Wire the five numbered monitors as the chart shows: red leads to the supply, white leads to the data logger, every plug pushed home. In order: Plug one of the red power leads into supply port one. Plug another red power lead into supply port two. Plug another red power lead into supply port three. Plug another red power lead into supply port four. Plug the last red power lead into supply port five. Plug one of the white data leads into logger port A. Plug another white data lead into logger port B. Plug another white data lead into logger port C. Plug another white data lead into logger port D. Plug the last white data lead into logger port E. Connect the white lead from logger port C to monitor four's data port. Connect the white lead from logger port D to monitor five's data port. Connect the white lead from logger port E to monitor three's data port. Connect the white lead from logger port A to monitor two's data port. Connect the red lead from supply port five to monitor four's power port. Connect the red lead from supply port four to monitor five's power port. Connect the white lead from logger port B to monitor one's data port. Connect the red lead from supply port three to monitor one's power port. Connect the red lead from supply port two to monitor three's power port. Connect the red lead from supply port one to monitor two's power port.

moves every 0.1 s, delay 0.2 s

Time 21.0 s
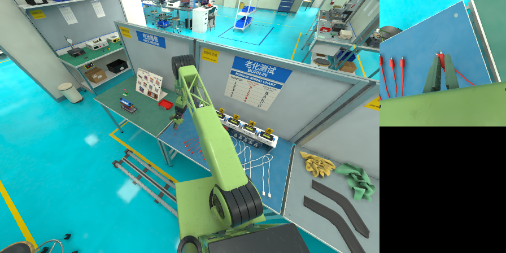C552 R460755441465587465430501571011e492591430 E490552

R500501520501530500500
R503501521501530500500
R507501522500530500500
R510501523500530500500
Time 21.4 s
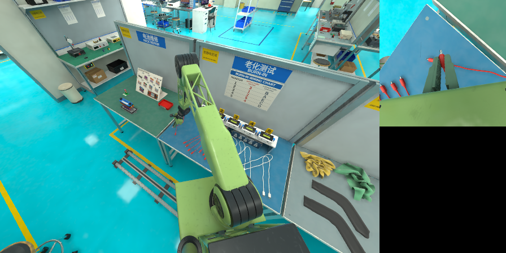C552 R459756449453587484470501595011e497589431 E490552

R514501523501530500500
R518501523501530500500
R521501521500529500500
R523501520500529500500
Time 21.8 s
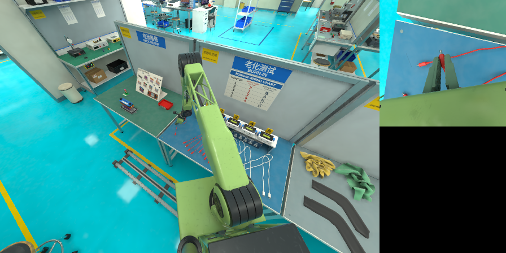C552 R465756459451587507516501599011e501588432 E490552

R527501519501529500500
R530501518501528499500
R533502516500529499500
R535502513500530500500
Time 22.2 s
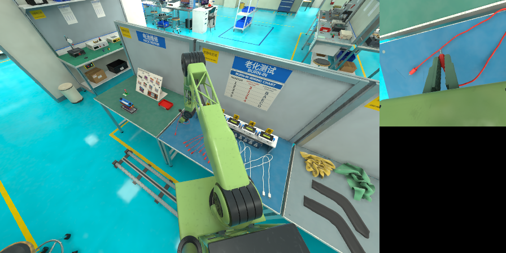C552 R476757468458587528557501582011e506588433 E490552

R539502511501530500500
R542502508500530499500
R543503504500530499500
R544503502500530499500
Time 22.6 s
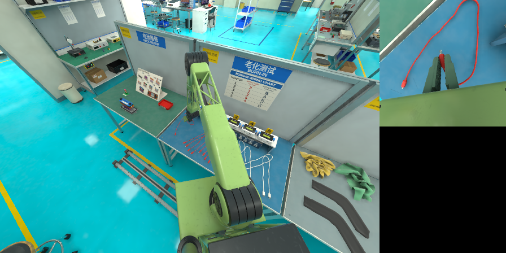C552 R493758473475587543587501549011e510588434 E490552

R545505498500531499500
R546505494500531499500
R545505490501530499500
R544506488500529499500
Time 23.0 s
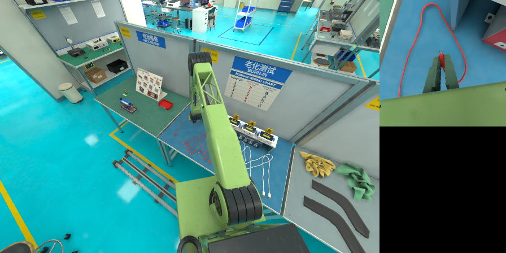C552 R512759473497587549600501504011e515589435 E490552

R540509489500526499500
R536512493500524500500
R529514499500520500500
R523515503500515499500
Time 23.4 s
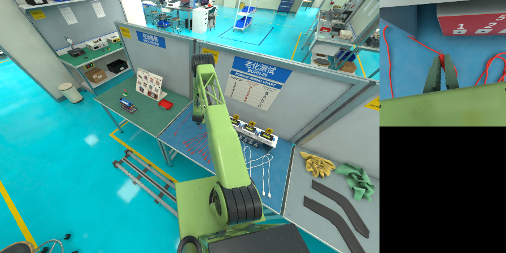C552 R531763468518587546593501463011e519591436 E490552

R515511505500509499500
R508504506500504500500
R504500504
R502500503
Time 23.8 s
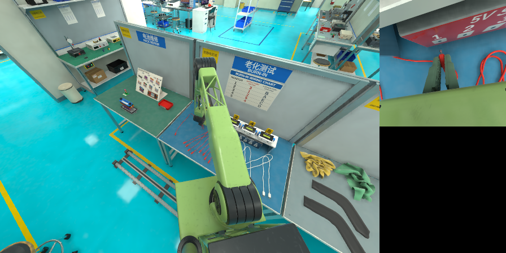C552 R540768469527587541584500445011e523597438 E490552

hold
hold
hold
hold
hold
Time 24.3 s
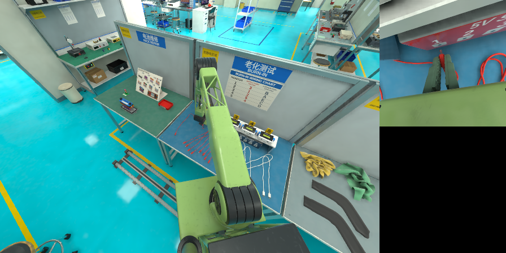C552 R541768470527587541583500445011e524598438 E490552

hold
R501499502501500499500
R502498503
R502499503
R503500504
R503500505
R503500505
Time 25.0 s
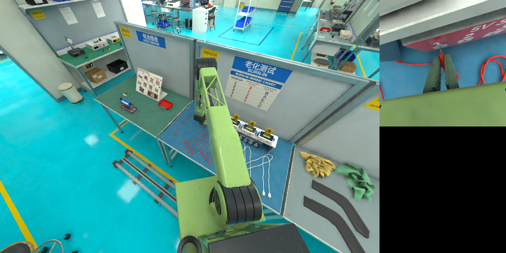C552 R542767471528586542583500445011e525597438 E490552

R503500504
R503499506
R503499507
R503499507
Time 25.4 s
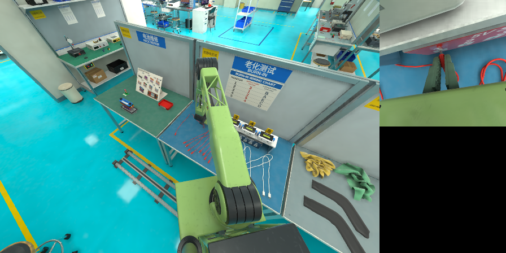C552 R543768473528587541583500445011e526598439 E490552

R503499508
R503499508
hold
R501499504
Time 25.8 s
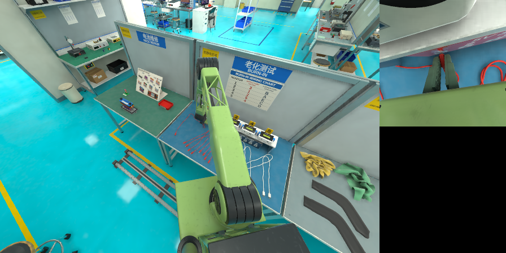C552 R544768474528587541583500445011e527598439 E490552

R500499502501500500500
R499499501
R499499500
R498499500
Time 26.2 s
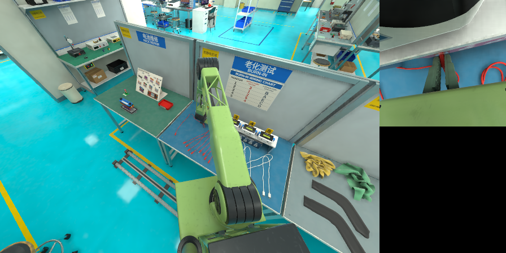C552 R544768474528587541583500445011e527598439 E490552

hold
hold
R500500500500500500500
hold
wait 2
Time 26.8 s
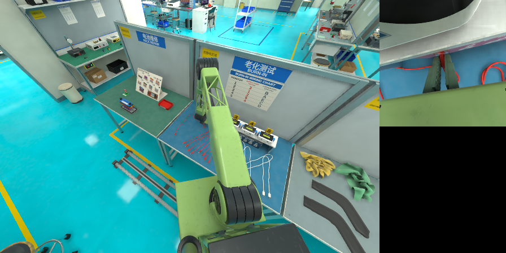C552 R544768474528587541583500444011e527598439 E490552

R500500500
hold
hold
hold
R500500500500500500510
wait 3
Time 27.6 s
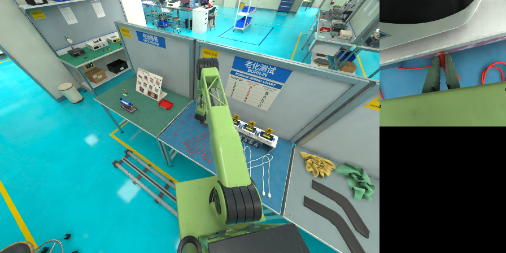C552 R544768474528587541583500444018e527598439 E490552

R500499500
R497494497
R492488494500499500500
R484483489501495500500
R477480484500490500500
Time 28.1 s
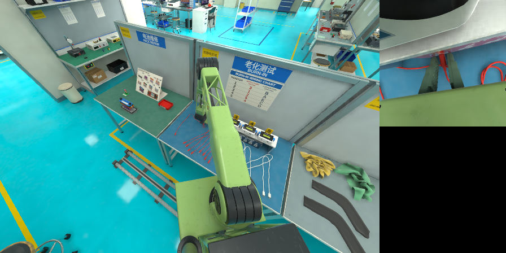C552 R543767473528587541583500444021e526597438 E490552

R469481483500484500500
R464484485500478500500
R463491490500473500500
R465496496500470500500
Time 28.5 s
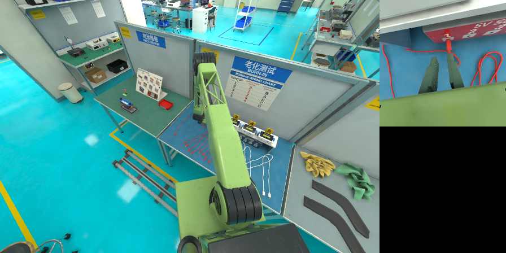C552 R533758468521586546591500458021e520588436 E490552

R466500496500469500500
R466501494500468501500
R467502490500468501500
R468502486500468501500
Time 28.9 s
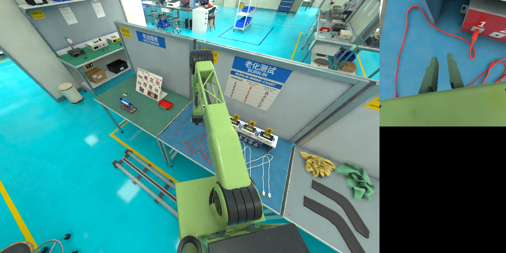C552 R517756464500586550600499500021e517586434 E490552

R469502481500468501500
R471502478500468500500
R474502475499468500500
R476502471499468501500
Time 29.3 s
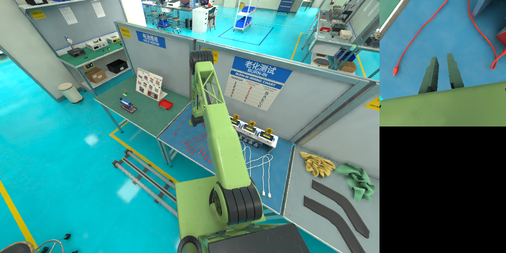C552 R503757458476586545588500547021e517587435 E490552

R480501468500468501500
R483502466500468501500
R487502464499467500500
R491502463499467500500
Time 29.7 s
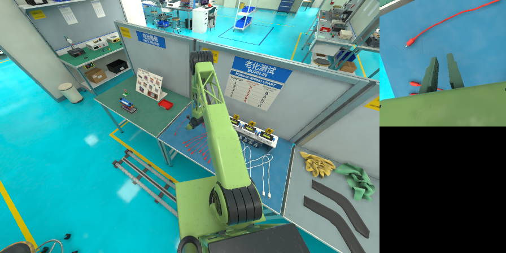C552 R492757445458586528555499583021e517587435 E490552

R495502462500468500500
R499502461500469501500
R503502462499469500500
R506503465499470500500
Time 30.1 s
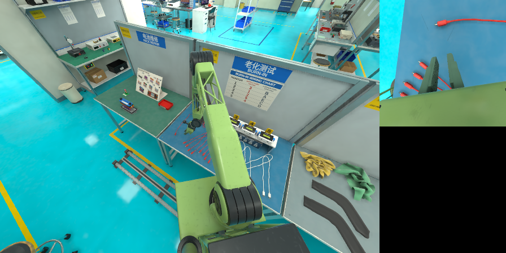C552 R487758429450587505509499600021e517588435 E490552

R508504469499473500500
R511506472500475500500
R512507477500478500500
R511508482499482500500
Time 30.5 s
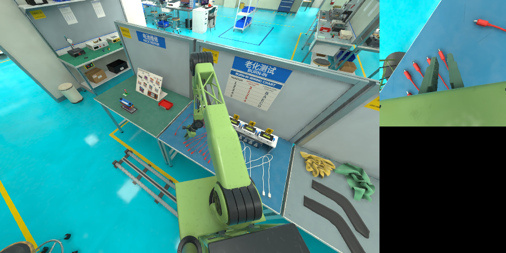C552 R489759413453586483465500594021e517589435 E490552

R507506489499487500500
R504504494500492499500
R503502497
R501501498500499500500
